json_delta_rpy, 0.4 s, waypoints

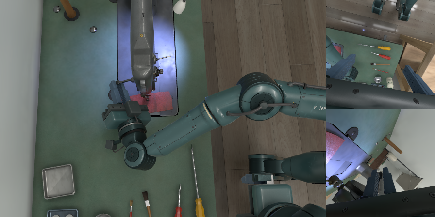R 676 -365 104, 30 -92 -25, 80 10 59, 12. L 413 -53 346, 0 0 -100, 0 100 0, 110. Camera 560 -126 881, -1 -22 -98, -100 4 0

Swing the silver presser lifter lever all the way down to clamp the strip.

{"right": {"position": {"x": -10.3, "y": -0.7, "z": -12.7}, "rotation": {"roll": -0.1, "pitch": 17.3, "yaw": 0.0}}, "left": {"position": {"x": -0.3, "y": 0.1, "z": 0.4}}}
